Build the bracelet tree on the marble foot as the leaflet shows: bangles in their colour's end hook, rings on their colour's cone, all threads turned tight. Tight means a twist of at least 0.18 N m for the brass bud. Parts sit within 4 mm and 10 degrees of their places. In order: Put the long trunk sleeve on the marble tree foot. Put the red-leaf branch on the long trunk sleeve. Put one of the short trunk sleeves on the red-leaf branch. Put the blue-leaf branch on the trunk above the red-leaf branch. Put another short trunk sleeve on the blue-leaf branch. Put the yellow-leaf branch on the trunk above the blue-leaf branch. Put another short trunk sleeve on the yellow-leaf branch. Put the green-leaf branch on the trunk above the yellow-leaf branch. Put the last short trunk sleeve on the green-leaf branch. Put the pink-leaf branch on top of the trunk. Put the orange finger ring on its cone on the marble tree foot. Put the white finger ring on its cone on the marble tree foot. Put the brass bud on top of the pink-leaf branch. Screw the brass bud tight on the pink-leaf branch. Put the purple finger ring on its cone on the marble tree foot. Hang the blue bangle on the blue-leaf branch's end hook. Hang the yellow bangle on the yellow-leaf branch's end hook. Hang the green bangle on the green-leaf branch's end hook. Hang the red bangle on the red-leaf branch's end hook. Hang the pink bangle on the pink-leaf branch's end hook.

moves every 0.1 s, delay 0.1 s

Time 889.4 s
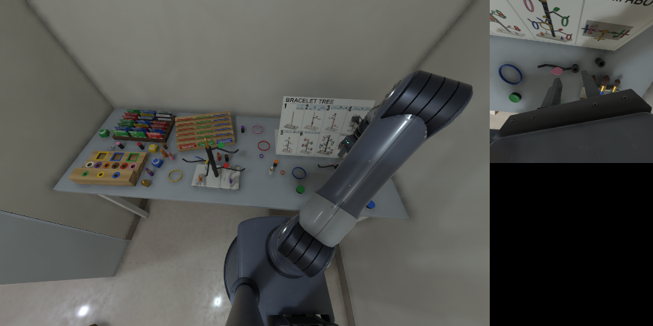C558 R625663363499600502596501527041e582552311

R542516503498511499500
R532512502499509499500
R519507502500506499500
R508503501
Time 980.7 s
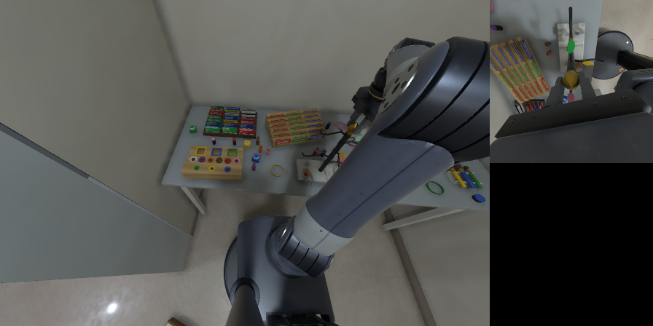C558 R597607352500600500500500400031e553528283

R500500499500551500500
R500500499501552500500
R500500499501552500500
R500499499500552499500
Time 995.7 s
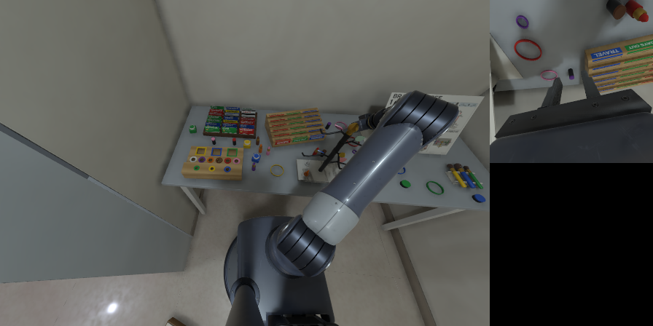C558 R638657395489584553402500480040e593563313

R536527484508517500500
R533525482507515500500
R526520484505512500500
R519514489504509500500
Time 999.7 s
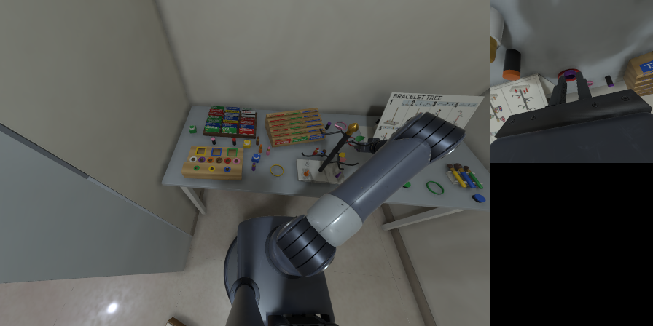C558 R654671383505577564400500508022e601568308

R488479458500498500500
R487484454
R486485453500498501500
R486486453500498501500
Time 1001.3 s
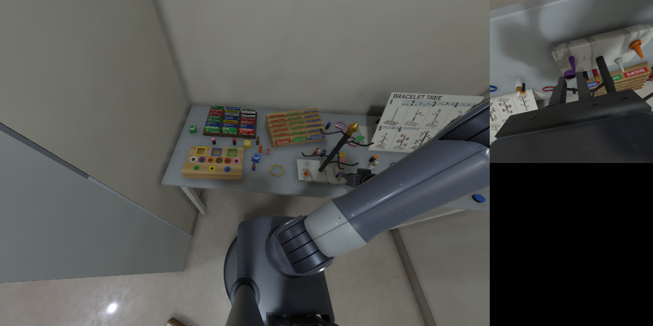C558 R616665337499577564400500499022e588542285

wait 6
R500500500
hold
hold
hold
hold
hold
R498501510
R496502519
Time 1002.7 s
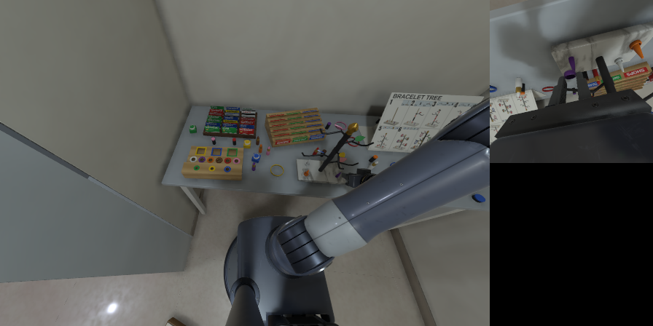C558 R616665337499577564400500499022e588542285

R495505518
R497508511
R499512506
R499514502
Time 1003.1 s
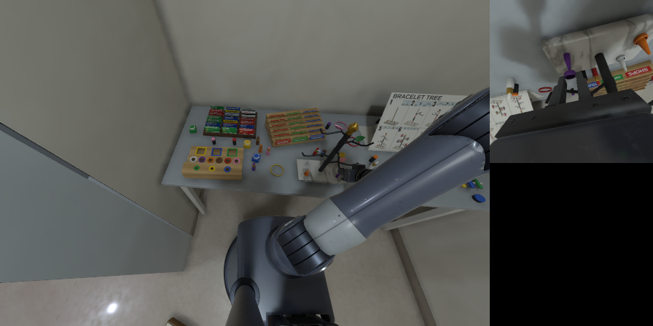C558 R615668344499577564400500499022e589545291

R499515500
R500515500
R500515500
R499514499
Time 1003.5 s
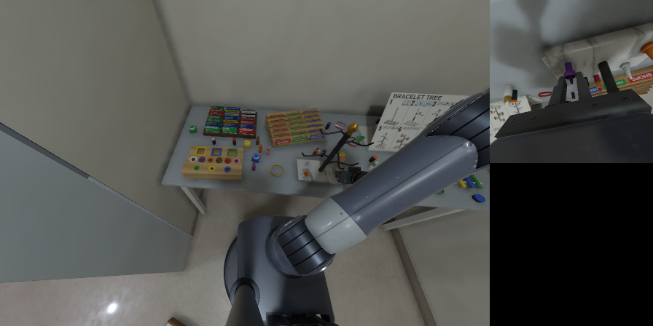C558 R615674345499577564400500499022e593549293

R499508499
R500502500
hold
hold
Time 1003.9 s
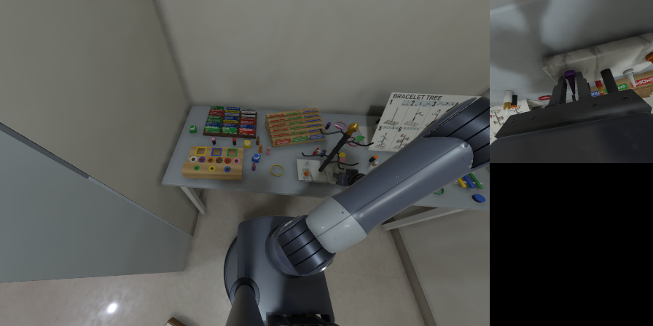C558 R615678345499577564400500499022e595552295

R499500500500500501514
hold
R500500500
hold
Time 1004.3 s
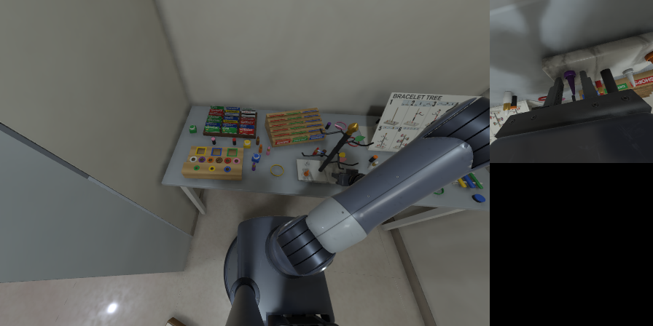C558 R615678345499577564400499499036e595552295

R500495496
R500486488
R509479484500501499506
R525476484500502499500
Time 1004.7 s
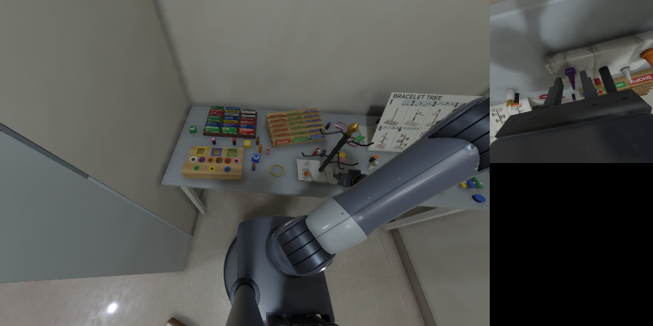C558 R616673341500576564400500500040e593548290

R539478489500503500509
R547482494500504501500
R552485497500505500508
R552486498500505500500
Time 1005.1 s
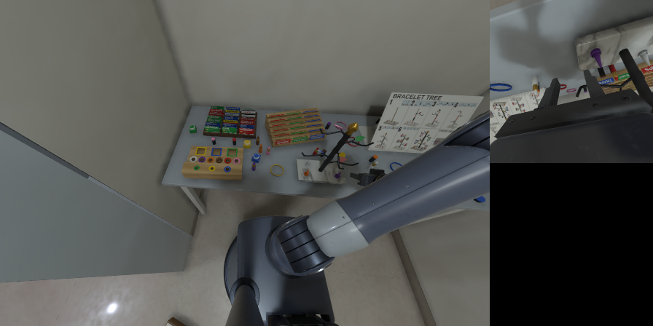C558 R633666338502576565400499504053e594546285

R552486498500504500509
R552486498500504499500
R553488500500505499508
R553491504500506500500
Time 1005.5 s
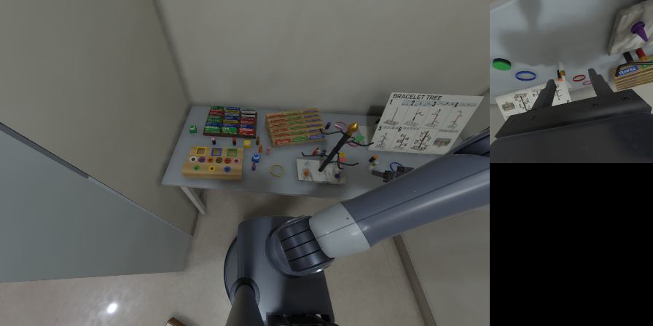C558 R659659337507576564401500512074e601552281

R552496510500505500506
R551502515500505499500
R546509521500506499504
R543514527500506499500
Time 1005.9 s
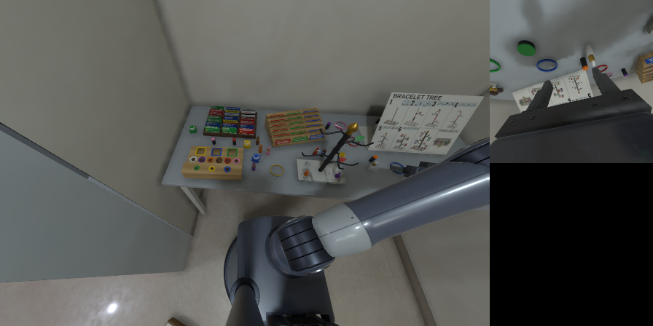C558 R682660343512577563402499520084e610564285

R539518531500505499503
R536520531500504499500
R530518528501504499500
R522513521501503499500
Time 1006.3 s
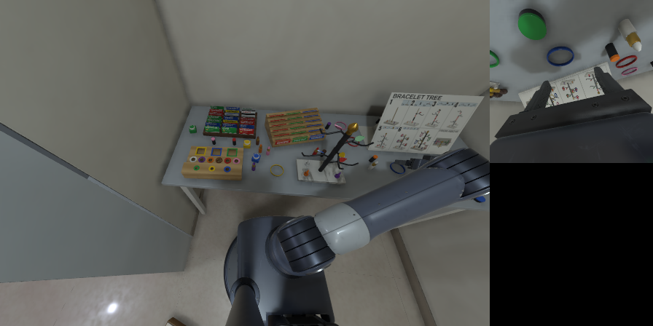C558 R698669355516577562404499526087e618584292

R514508513500502499500
R506503507
hold
hold
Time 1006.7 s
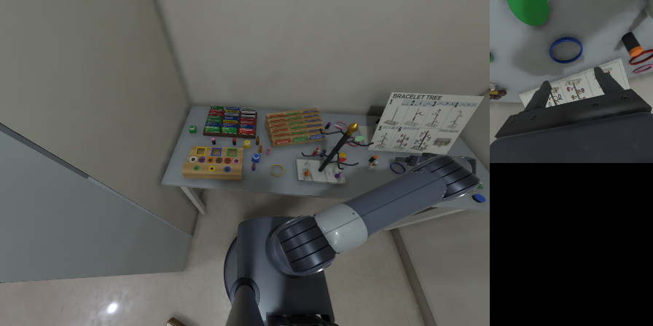C558 R702671359518577561404500528087e620591294

hold
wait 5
R498506500
R498514500
R498521501
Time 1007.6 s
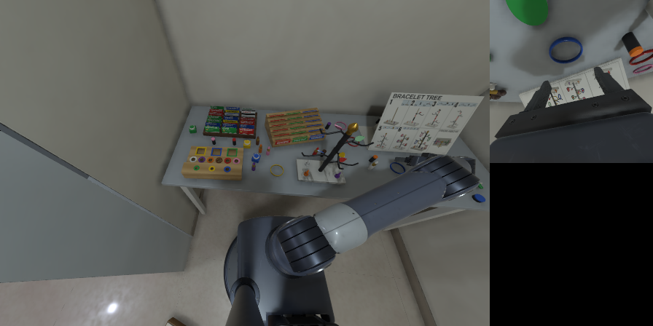C558 R702673359518577561404500528087e620593294

R499524501
R499521500
R499516500
R499508499
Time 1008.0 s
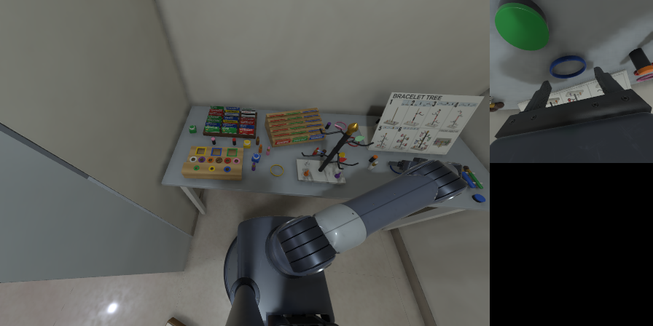C558 R702682359518577561404500528087e621598295

hold
hold
R499499500500500500478
hold
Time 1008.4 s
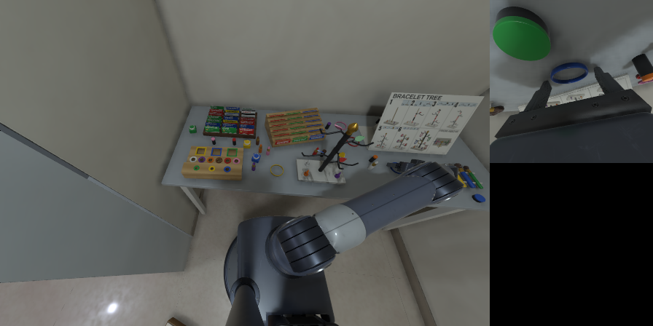C558 R702684359518577562404500528087e622600295

hold
hold
hold
hold
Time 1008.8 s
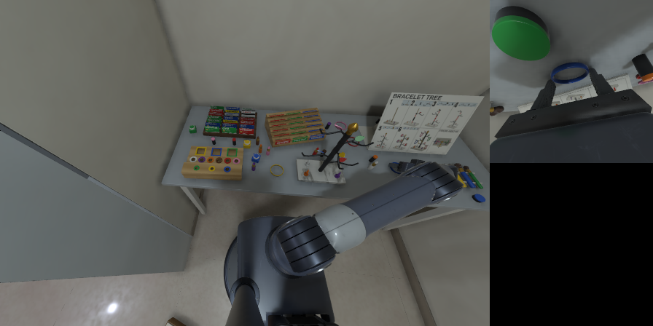C558 R702684360518577561404500528068e622600295

R499499500500500500496
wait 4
R499488499500500500504
R498475499
R490465501498498500500
R479462503496495501500
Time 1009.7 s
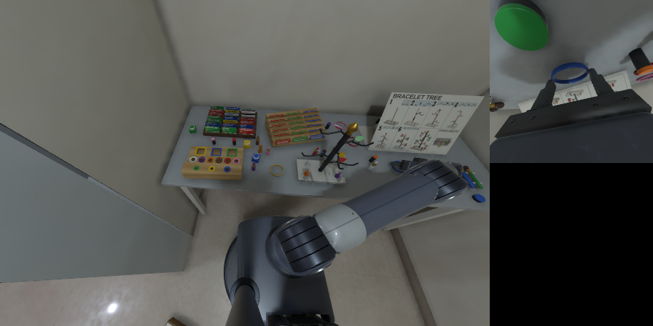C558 R701678359518577561404500528068e620592295

R465467505492491502500
R454476507489487502500
R449481508488486502500
R450483507488486502500
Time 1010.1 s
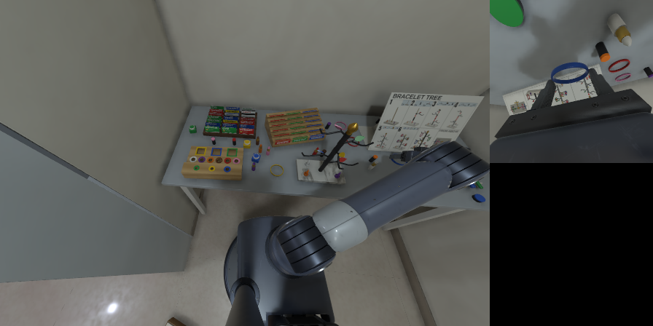C558 R685665362508585553401501513068e611575298

R449482507487486501500
R449482507487486500500
R449482507487486499500
R450482507488486499500
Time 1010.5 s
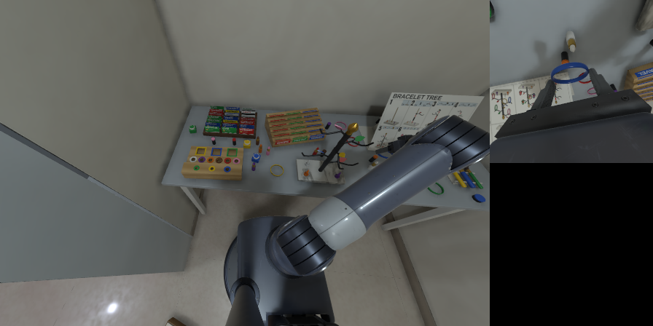C558 R663657366497593536400501492068e600562303

R452481507488487499500
R452481507488487498500
R451481507488486497500
R452481506488487496500
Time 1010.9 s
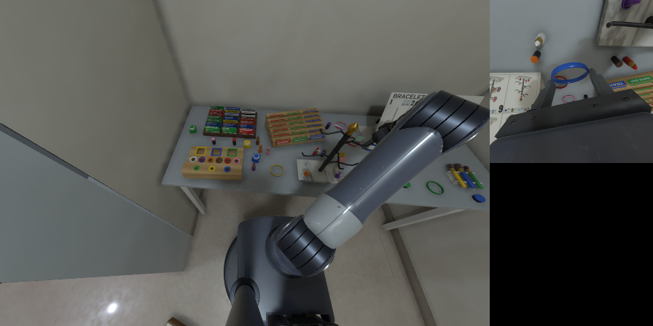C558 R642649369495598518404500471068e587553307

R452481506489487496500
R453481507489487496500
R454481507489486495500
R454481507490486494500
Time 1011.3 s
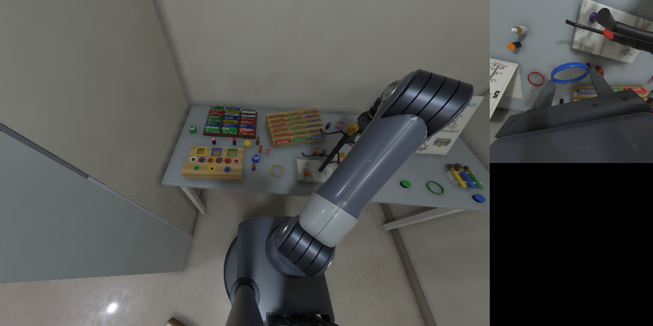C558 R621641372500600500412500452068e573547310

R454482506490487493500
R453483505490487493500
R455486502491487493500
R455489498491486492500
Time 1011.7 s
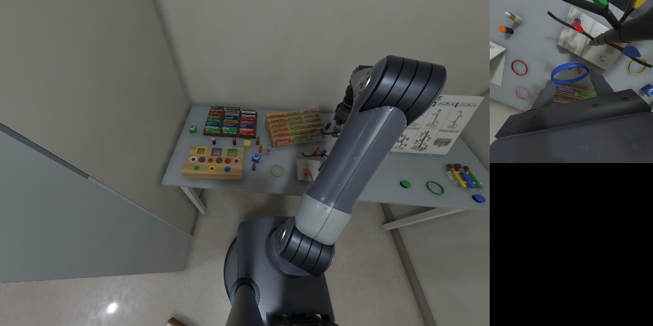C558 R601633375512598486424500435068e560542312

R456494494491486491500
R456498491492487491500
R455502486493487491500
R456505483493487491500
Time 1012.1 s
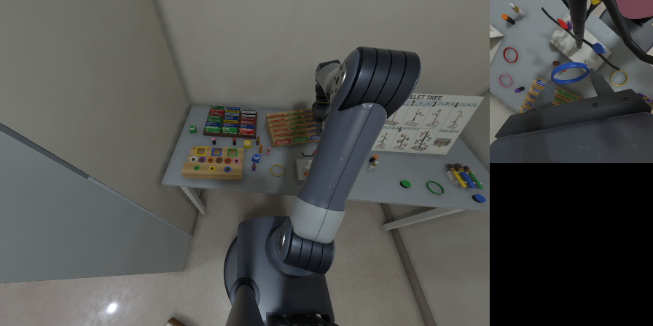C558 R581632372529593478439501421068e547539310

R456508481493486490500
R457509480494487490500
R459510480495487490500
R462511481495487489500
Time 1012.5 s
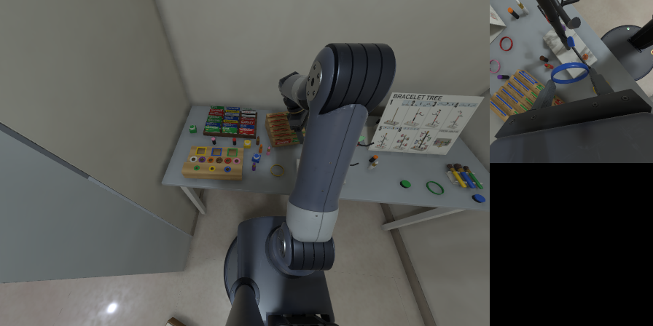C558 R562635364548585477457500410068e535537308

R470513483496487489500
R478516485496487489500
R496519489497487490500
R512521492498488490500
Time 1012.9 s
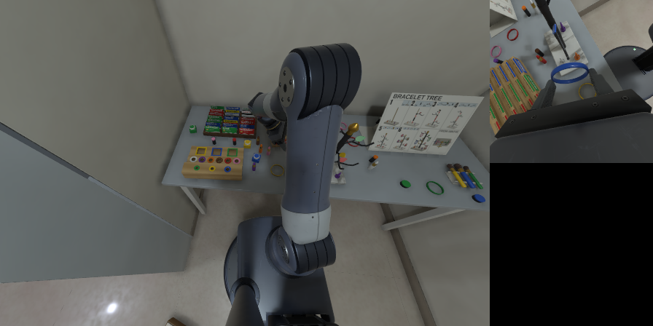C558 R550642357566573484477500403068e526539310

R520520496498490491500
R519515498499493494500
R512508499500496497500
R505502499
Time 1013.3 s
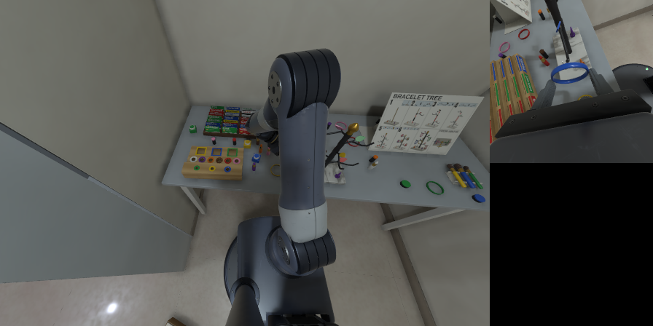C558 R557649356575565492489500401068e525542314

R502500500
hold
hold
hold
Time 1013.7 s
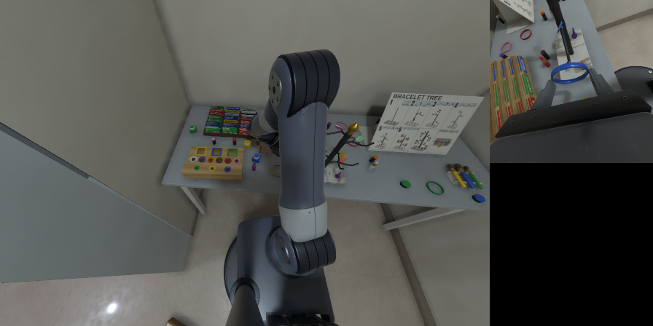C558 R558650356576564493490500400068e525542314

hold
hold
R501500499
R502500499
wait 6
R509502498
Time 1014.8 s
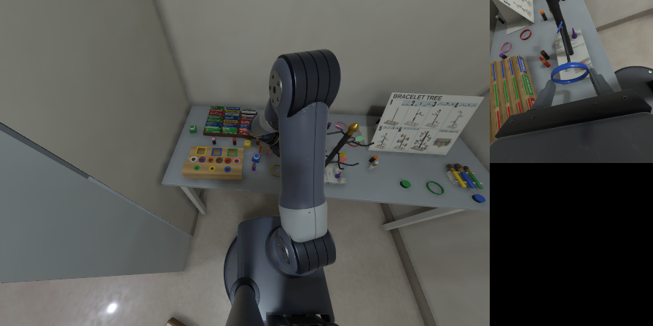C558 R558650356576564493490500400068e526542314

R517506496
R520510496
R519514497
R517516498
